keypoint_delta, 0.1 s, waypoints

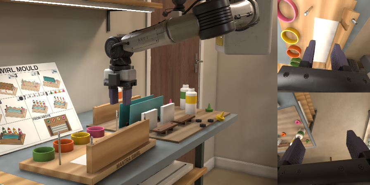R 222 -8 2097, 0 100 0, 56 0 83, 94. L -59 223 1190, 1 100 -1, 88 -1 -47, 37. Base. Camera 388, 0 16 99, 100 0 0

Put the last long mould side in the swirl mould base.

R501500501498499498498501498 L492489621500500503499499502 B500500500
